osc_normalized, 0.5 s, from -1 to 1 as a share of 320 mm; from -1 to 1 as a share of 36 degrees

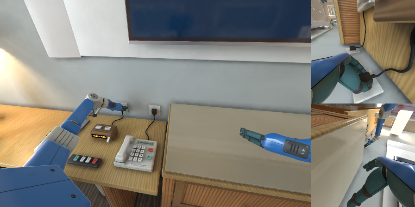R 543 -199 258, 87 0 -50, 0 100 0, 96, tips 15 -12 123, 21 106 124, 4 106 125. L 717 531 80, 73 16 -67, -22 98 0, 30, tips 14 -22 124, 18 -66 125, 4 -67 125. Base. Head 22 31. Camera 136 34 575, 79 32 -52, 37 -93 0

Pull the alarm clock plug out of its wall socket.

[0.001, 0.001, 0.000, 0.000, 0.000, 0.000, -1.00, 0.000, 0.000, 0.000, 0.000, 0.000, 0.000, 0.000, 0.000, 0.000, -0.086, -0.019, -0.002, 0.014, 0.003, 0.002, 0.70, 0.000, 0.000, 0.000, 0.000, 0.000, 0.000, 0.000, 0.000, 0.000, 0.000, 0.000, 0.000, 0.000, 0.000]
